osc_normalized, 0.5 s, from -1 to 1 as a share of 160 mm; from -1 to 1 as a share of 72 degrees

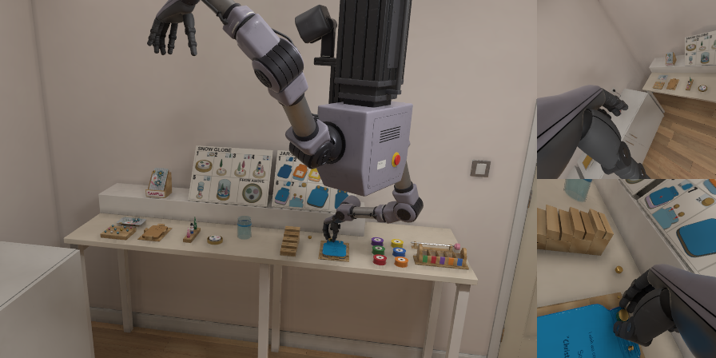R 381 -427 895, -2 -1 -100, 97 -25 -1, 22, tips 15 28 125, 22 65 125, 5 65 125, -11 40 66, -27 37 59. L 293 484 1753, 0 0 -100, -100 0 0, 96, tips 15 12 123, 26 -105 124, 5 -106 125, -16 -106 122, -40 -102 103. Base. Camera -720 1244 1783, 64 -71 -29, -74 -67 2

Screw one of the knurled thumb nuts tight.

[-0.007, -0.007, -0.003, 0.004, 0.004, 0.751, 0.54, 0.000, 0.000, 0.000, 0.000, 0.000, 0.000, 0.000, 0.000, 0.000, 0.000, 0.000, 0.000, 0.000, 0.000, 0.000, 0.000, 0.000, 0.000, 0.000, 0.000, 0.000, -1.00, 0.000, 0.000, 0.000, 0.000, 0.000, 0.000, 0.000, 0.000, 0.000, 0.000, 0.000, 0.000, 0.000, 0.000, 0.000, 0.000, 0.000, 0.000]
